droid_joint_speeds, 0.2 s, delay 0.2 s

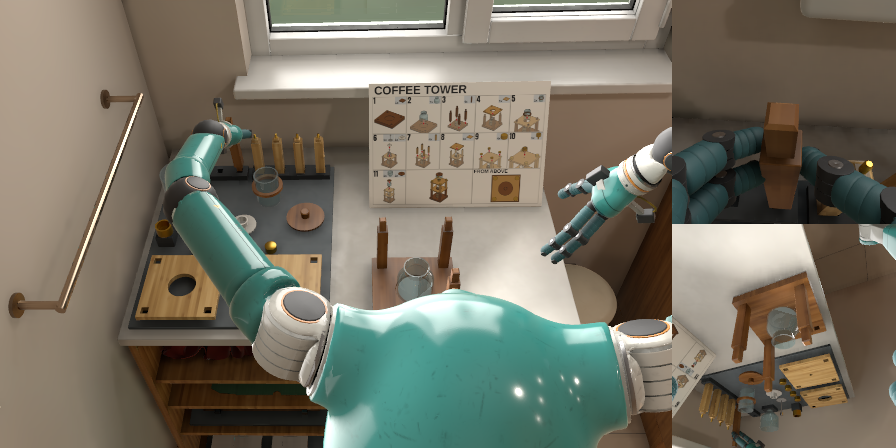R joints 61 86 -21 131 -61 76 79, 328 -171 1134, 14 53 -84, -97 24 0, 126, tips 0 -75 146, 12 74 147, -12 74 147. L joints 81 64 -96 45 -66 19 -91, 732 524 954, 78 7 -62, 9 -100 1, 15, tips 0 15 144, 12 -17 146, -12 -18 146. Torso joints 485. Base. Camera -471 95 1971, 67 10 -74, 11 -99 -4

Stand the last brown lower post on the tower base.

[-0.01, 0.01, 0.01, 0.01, 0.01, -0.01, 0.00, 0.00, 0.000, 0.000, 0.000, 0.000, 0.000, 0.000, 0.000, 0.000, 0.000, 0.05, 0.46, 0.30, 0.62, 0.10, 0.20, -0.54, 0.99, 0.000, 0.000, 0.000, 0.000, 0.000, 0.000, 0.000, 0.000, 0.000, 0.000, 0.000, 0.000, 0.00]
